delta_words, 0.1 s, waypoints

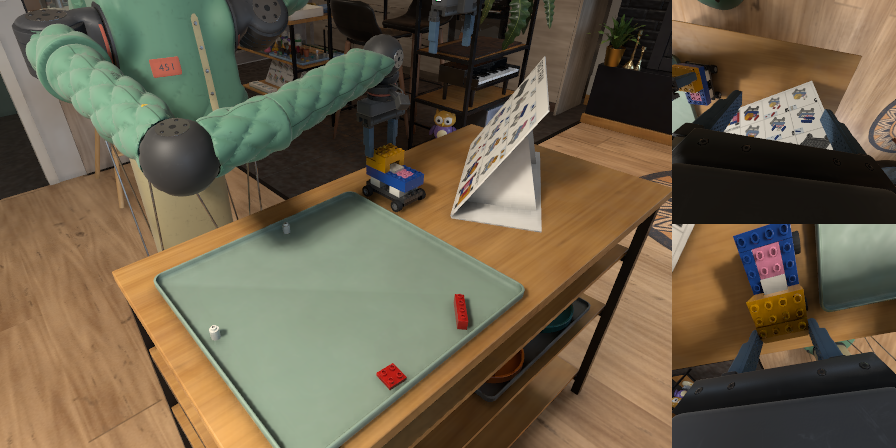R 92 441 992, 0 100 0, -77 0 -64, 63. L 282 258 1203, 0 100 0, 82 0 57, 110. Base. Camera 558, -2 55 83, 100 3 0

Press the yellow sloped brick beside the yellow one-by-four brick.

R down 11 near 1 tipaway 0 close 10 L right 0 tipaway 0 B500500500
